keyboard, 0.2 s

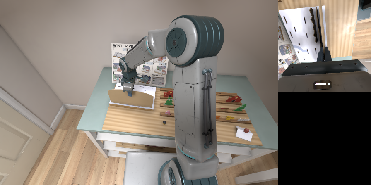R -52 590 484, -2 100 0, -16 0 -99, 2. Base. Camera 1543, 0 77 64, 100 0 0

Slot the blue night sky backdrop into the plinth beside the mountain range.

> f1 x2
